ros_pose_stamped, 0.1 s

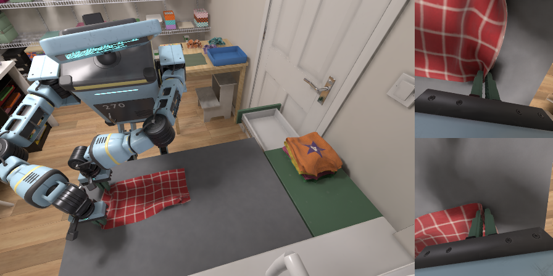R 556 -128 774, -2 6 -100, -1 -100 -6, 6. L 404 -132 774, 6 6 -100, -1 -100 -6, 7. Base. Camera 917 217 1553, -67 15 -73, 22 98 0
right_pose: {position: {x: 0.5561, y: -0.1282, z: 0.7742}, orientation: {x: -0.999, y: 0.003, z: 0.008, w: 0.031}}
right_gripper: {position: 0.0063}
left_pose: {position: {x: 0.4036, y: -0.1322, z: 0.7739}, orientation: {x: -0.999, y: 0.007, z: -0.030, w: 0.032}}
left_gripper: {position: 0.0074}
base: {forward: 0.0000, left: 0.0000, turn_left: 0.000}

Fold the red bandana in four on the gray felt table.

right_pose: {position: {x: 0.5557, y: -0.1238, z: 0.7712}, orientation: {x: -0.999, y: 0.002, z: 0.010, w: 0.032}}
right_gripper: {position: 0.0072}
left_pose: {position: {x: 0.4045, y: -0.1281, z: 0.7718}, orientation: {x: -0.999, y: 0.006, z: -0.031, w: 0.036}}
left_gripper: {position: 0.0045}
base: {forward: 0.0001, left: -0.0001, turn_left: 0.000}
